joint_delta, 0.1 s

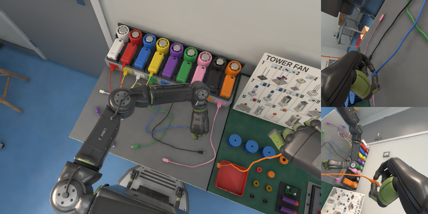R joints 147 51 -74 89 124 -98 -28, 328 -217 546, 52 -11 -85, 21 98 1, 1, tips 17 35 107, 18 58 108, 7 45 63, -10 43 56, -22 42 51. L joints 85 1 -98 61 132 -81 -130, 424 -103 27, 5 -38 -92, 100 9 2, 2, tips 18 -35 106, 18 -60 107, 6 -44 66, -10 -41 59, -21 -41 53. Torso joints 338. Base. Camera 176 1 951, 30 10 -95, 35 -94 1

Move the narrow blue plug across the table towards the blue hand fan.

R500500500500500500500499t501511494i503487491m500499500r500500500l501499501 L501502501503500501503498t500497499i500503499m500500499r500500500l500500500 B500500500
